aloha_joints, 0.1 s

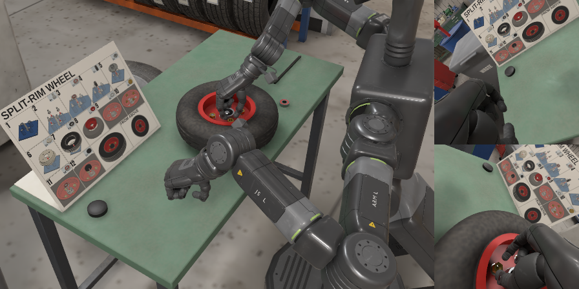R joints 110 25 -104 118 -116 59 -111, 424 28 103, -1 1 -100, 82 58 0, 8, tips 15 30 124, 16 63 125, 6 44 74, -10 40 66, -21 39 60. L joints 101 100 -79 126 82 -71 28, 372 421 169, 0 0 -100, -100 0 0, 9, tips 18 -30 106, 18 -65 108, 6 -43 74, -10 -40 66, -22 -39 59. Torso joints 249. Base. Camera 42 1039 940, 29 -69 -66, -92 -39 0
[1.765, 1.738, -1.384, 2.192, 1.436, -1.243, 0.483, 0.10, 0.018, -0.030, 0.106, 0.018, -0.065, 0.108, 0.006, -0.043, 0.074, -0.010, -0.040, 0.066, -0.022, -0.039, 0.059, 1.914, 0.437, -1.808, 2.055, -2.021, 1.024, -1.943, 0.08, 0.015, 0.030, 0.124, 0.016, 0.063, 0.125, 0.006, 0.044, 0.074, -0.010, 0.040, 0.066, -0.021, 0.039, 0.060, 0.249, 0.000, 0.000, 0.000]

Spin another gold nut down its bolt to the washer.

[1.765, 1.738, -1.384, 2.192, 1.435, -1.244, 0.484, 0.10, 0.018, -0.030, 0.106, 0.018, -0.064, 0.108, 0.006, -0.043, 0.074, -0.010, -0.040, 0.066, -0.022, -0.039, 0.059, 1.906, 0.438, -1.813, 2.057, -2.034, 1.023, -1.936, 0.08, 0.015, 0.031, 0.124, 0.016, 0.063, 0.126, 0.007, 0.044, 0.074, -0.010, 0.040, 0.066, -0.021, 0.039, 0.059, 0.249, 0.000, 0.000, 0.000]
